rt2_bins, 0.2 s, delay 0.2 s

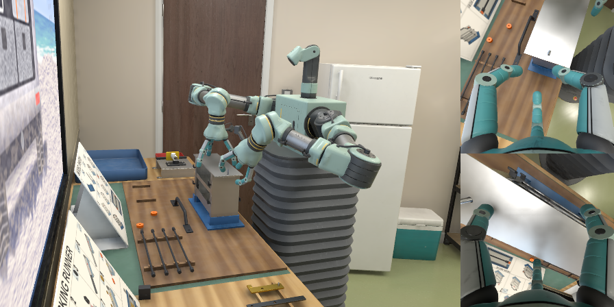R 400 -30 217, 0 -8 -100, 1 100 -8, 142, tips 0 -82 146, 71 40 147, -70 40 147. L 404 219 240, 22 -62 -75, -69 -64 33, 56, tips 0 36 146, 31 -18 146, -31 -18 147. Base. Camera 831 1426 611, -31 -92 -23, -95 31 4

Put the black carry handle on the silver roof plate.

0 138 130 142 133 128 100 40 128 131 128 124 126 128 132 126 128 128 128 128 128 128 128 153 128 128 128 128 128 128 128 128 128 128 128 128
